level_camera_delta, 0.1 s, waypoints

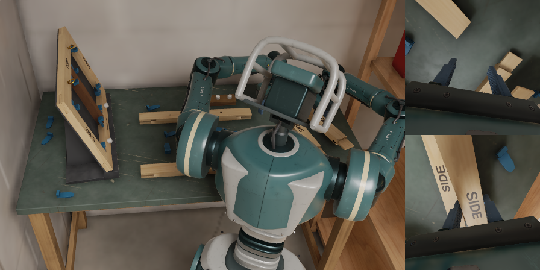R 484 1077 1283, -1 100 0, 87 0 49, 42. L 295 1082 1361, 0 100 0, 79 0 62, 64. Base. Camera 1149, 3 67 74, 100 -4 0

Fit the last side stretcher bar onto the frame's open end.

R500499500500500500490 L499500500500500500500 B485516412
